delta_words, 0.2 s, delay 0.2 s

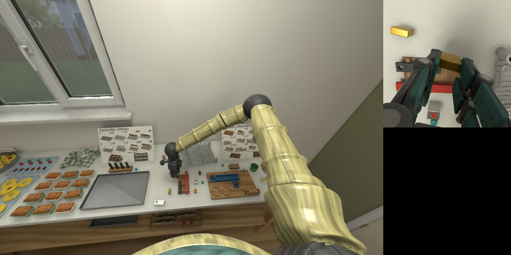R -110 766 510, 0 100 1, 17 -1 99, 28. Base. Camera 869, 0 60 80, 100 0 0

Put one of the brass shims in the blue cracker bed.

R right 82 up 39 away 2 ccw 5 close 7
